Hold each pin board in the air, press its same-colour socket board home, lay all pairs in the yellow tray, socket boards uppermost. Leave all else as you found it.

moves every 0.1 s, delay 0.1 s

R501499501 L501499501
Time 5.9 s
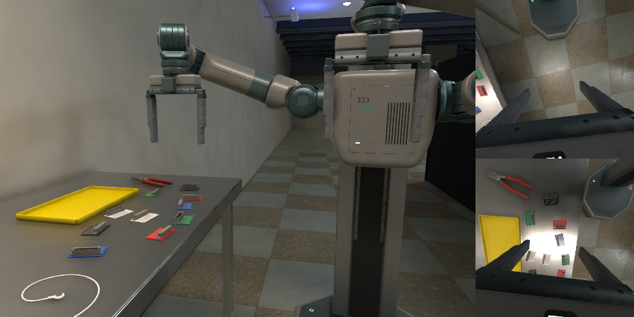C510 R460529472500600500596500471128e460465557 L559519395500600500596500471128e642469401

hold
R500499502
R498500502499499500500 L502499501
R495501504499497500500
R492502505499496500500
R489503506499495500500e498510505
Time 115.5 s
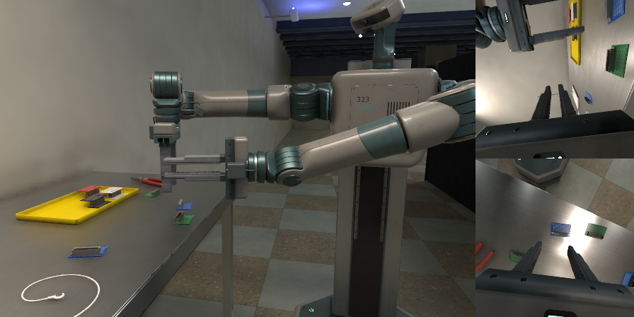C510 R457560466499600500504500400067e451504550 L462537424400500496500600500019e608508412

R516510496
R508508499
R503505500
hold
hold
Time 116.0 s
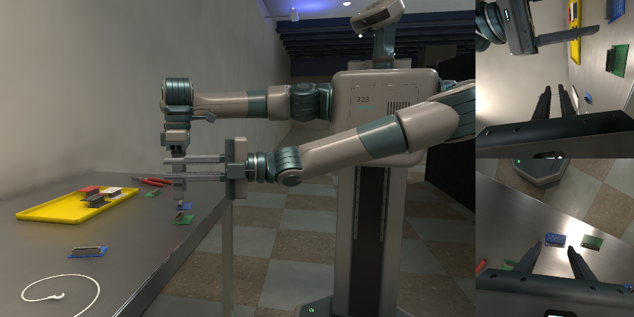C510 R462564464500600501506501400067e451506547 L462537424400500496500600500019e608508412

hold
hold
R501501501500500500493
R501505501500500500487
R501509500
R501512500
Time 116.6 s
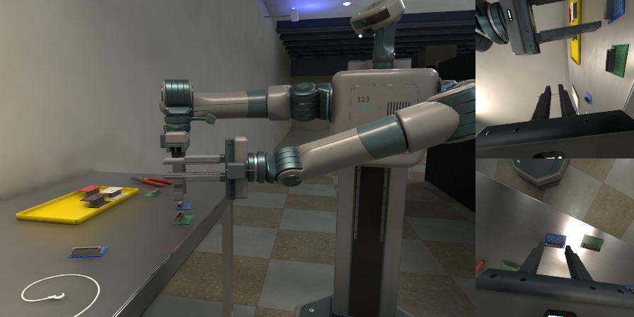C510 R462565464500600500506500400054e451506547 L462537424400500496500600500019e608508412

R501511500
R501508501
hold
R501501501
hold
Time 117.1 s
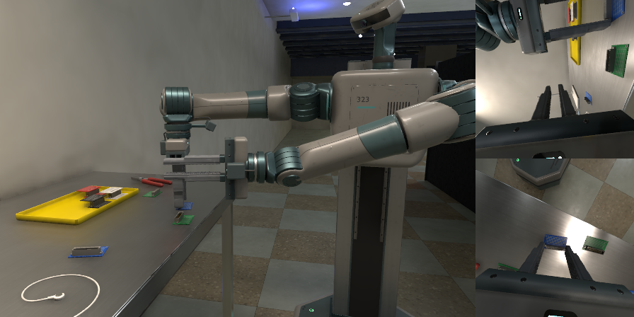C510 R462569464500600501506501400054e451507547 L462537424400500496500600500019e608508412

R501499500
hold
R501498500500499500480
hold
hold
hold
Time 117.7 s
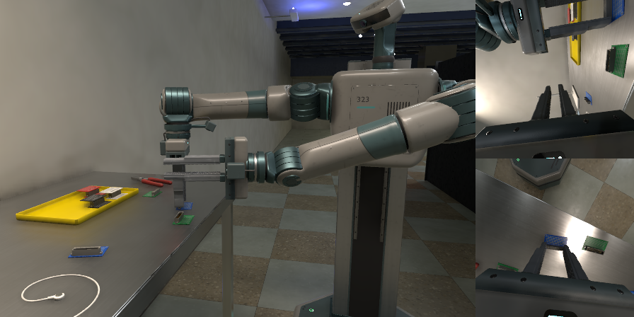C510 R462569463500600501507501400043e451507547 L462537424400500496500600500019e608508412

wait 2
R501493501
R500487500
R494477495e498497493
R485469488500501500500e498498485
R471464477
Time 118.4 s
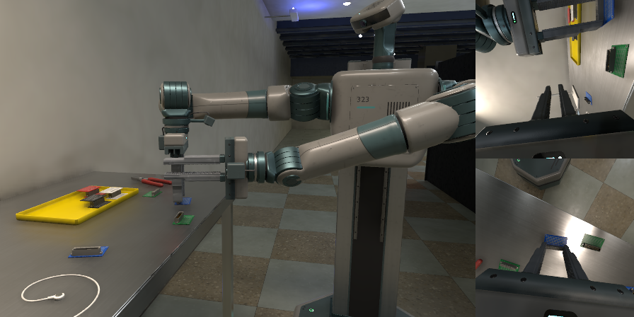C510 R461564462500600500507500400043e451506547 L462537424400500496500600500019e608508412

R460463468
R453464460
R455464456500501501500
R469464450e503494438
R486465446e506483437
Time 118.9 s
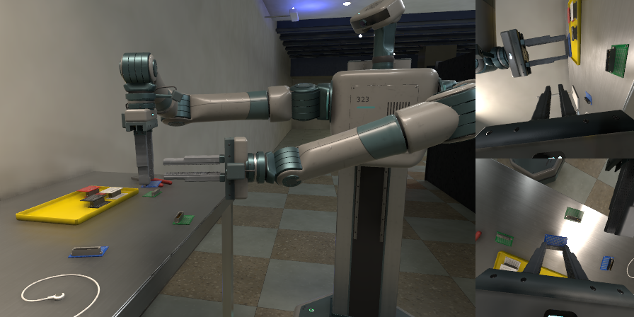C510 R443549447502600501506501400043e450507530 L462537424400500496500600500019e608508412

R505466444e509473441 Le500503501
R519469446e511468448 Le500503501
R530477460499501502500e509473464
R535484475e507480478
R535492490e503486492
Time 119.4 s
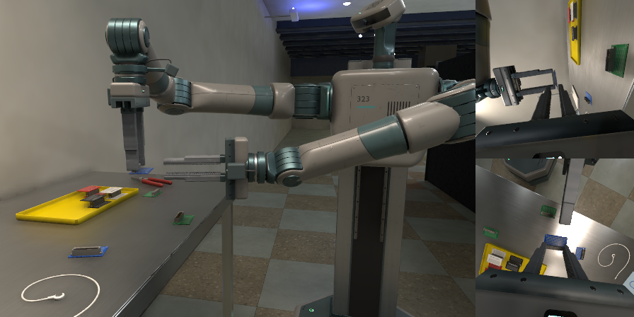C510 R447537425500600501505501400043e454497506 L462537423400500496500600500019e608508412

R532496498e501493498
R525497501e500497500
R517499501e501499498
Re501501497
L501498501500500500481
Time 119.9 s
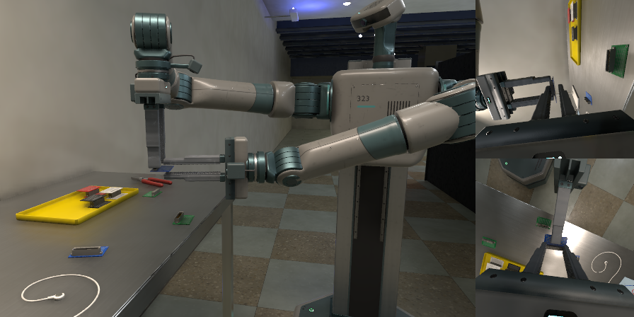C510 R458536424500600500504500400043e454493505 L462538424400500496500600500019e608508412

hold
hold
L502499501
hold
hold
R501499501500500500515
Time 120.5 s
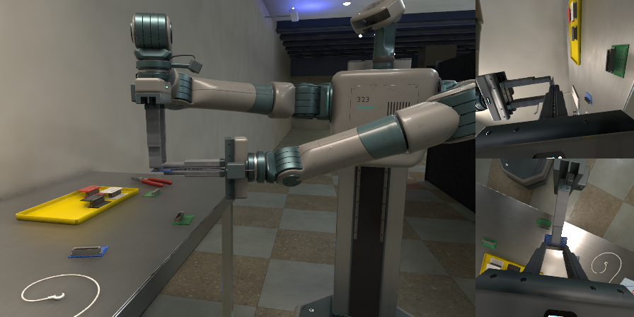C510 R459536424500600500504500400043e454493504 L462537424400500496500600500001e608508412

hold
hold
hold
R498498500
R492498500
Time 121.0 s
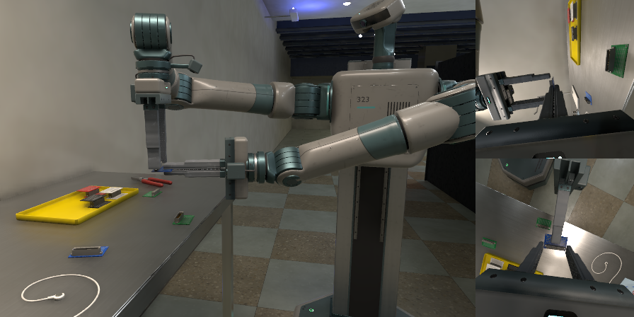C510 R458536424500600500504500400058e454493505 L462537424400500496500600500001e608508412

R482498499500502500500
R471500497500505500500 L501498501
R466505491500514500503 L501498501504500501500
R467513483500528501500 L501498501512500501500
R473521475500542501503 L502499501526500501500
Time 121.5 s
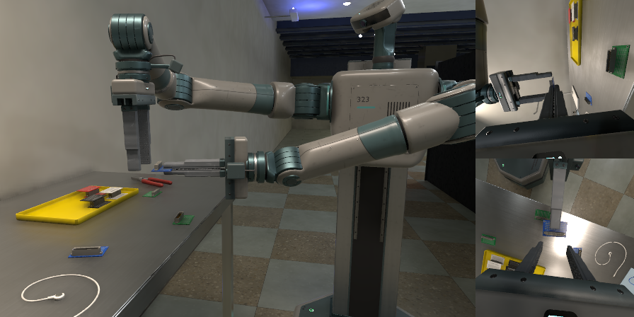C510 R448537421501600501494501400061e455493503 L462537424400500496500600502001e608508412

R478527470500552501500e511508470 L502499501543500502500
R481531467500557502504e513507464 L502499501556500503500
R481532466500560502500 L501498501564500503500
R482531466500559502500 L502497501566500504500
R483532468499558502500 L502498501567500504500
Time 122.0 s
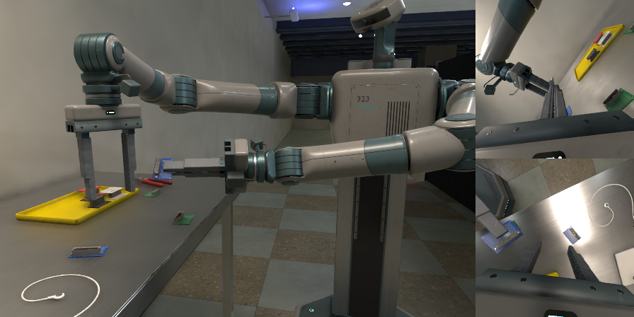C510 R437549408501600501424502435068e459496490 L461537424400501496498573569001e612521412

R485531472499550502504 L502499501568500504500
R490528479499537502500 L501498501568500504500
R494523487499523501500 L502498501568500503500
R498516494499511501500 L501498502568500503500
R500508499 L502497501568500503500
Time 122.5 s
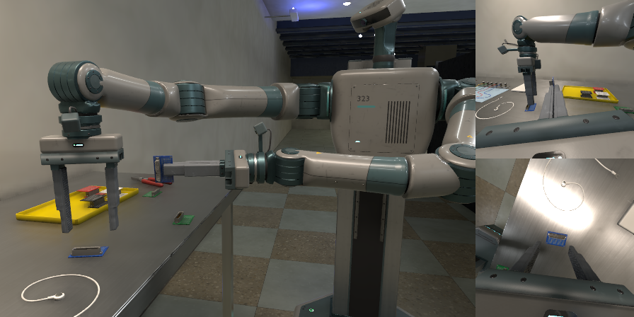C510 R432562398501600501401501489072e467501476 L462537424400501496496477597001e614537415

R502503501 L501498501567499504500
L502498500566499504500
L501499501564500503500e496529519
Re504498494 L501499501556500503500
L501499501543500502500
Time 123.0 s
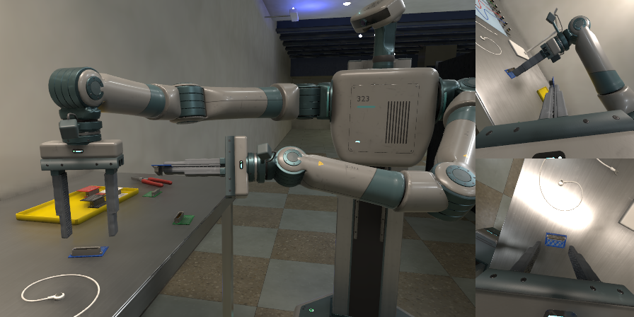C510 R432564398500600500400500490072e467503476 L462537424400500496498405532001e613549422

L502498501527500502500
L502498500513500501500
hold
hold
hold
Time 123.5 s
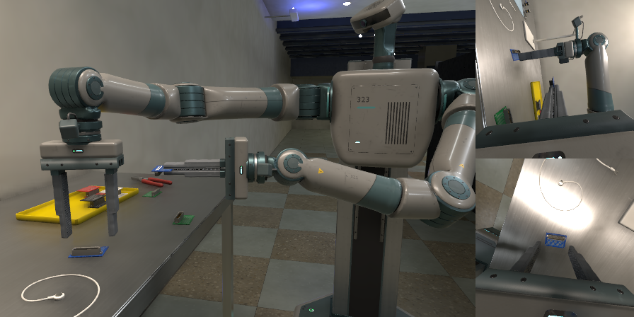C510 R432564398500600500400500490072e467502476 L462537424400500496500400499001e613555426

R501502501500500500497
R501507501500500500495
R501513501
R502516501
R502515501
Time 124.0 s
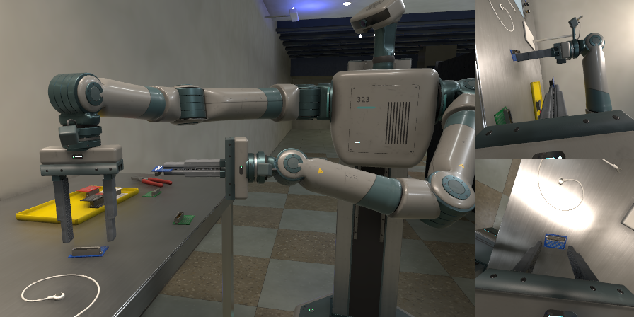C510 R431567398500600500400500491067e467503475 L462537424400500496500400500001e613555426

R502511501
R501507501
R501504501
hold
L501499501
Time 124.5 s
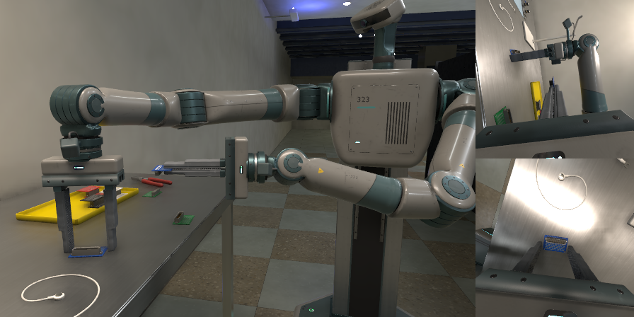C510 R431571397500600500400500491067e467506475 L462537424400500496500400500001e613555426

hold
R502501501500500500494
hold
hold
hold
R501501502500500500486
